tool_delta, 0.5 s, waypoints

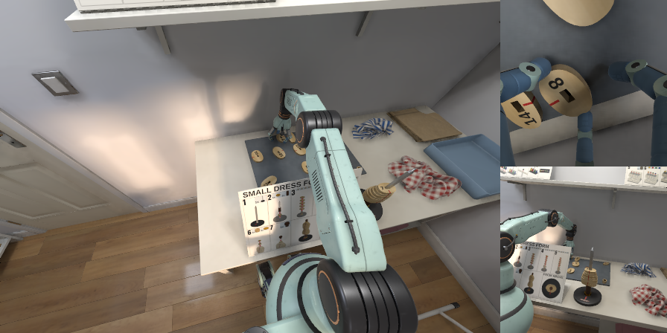R 160 690 674, -6 100 -2, -79 -4 62, 66, tips 0 -44 146, 31 18 146, -37 24 146. Base. Camera 725, 0 82 57, 100 0 0

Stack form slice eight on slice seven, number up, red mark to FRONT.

R539349370496498568486t500505499i500500500m505493499 B500500500
